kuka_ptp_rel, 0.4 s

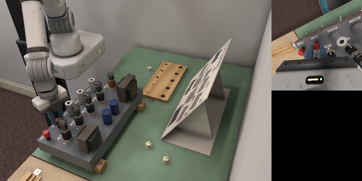R joints 58 31 112 0 37 142, 320 -418 130, 0 0 -100, 33 94 0, 21. Torso joints 534. Base. Camera 902 -896 795, -36 69 -62, 90 42 -6

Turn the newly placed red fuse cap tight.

PTP_REL {A1 -0.03, A2 0.07, A3 0.03, A4 0.08, A5 -0.15, A6 20.13}
GRIP(14.6)
